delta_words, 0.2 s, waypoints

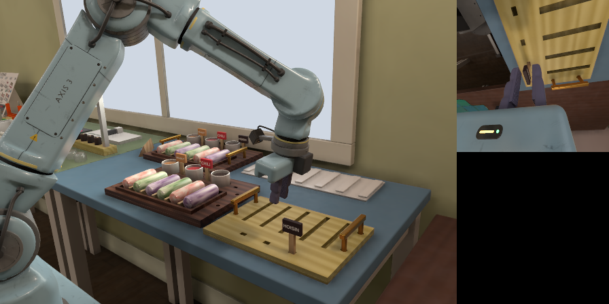R 91 292 677, -13 98 12, 65 -1 76, 20. Base. Camera 415, -1 29 96, 100 5 0

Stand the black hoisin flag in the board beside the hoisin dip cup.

R right 14 down 13 near 29 tipaway 0 B500500500
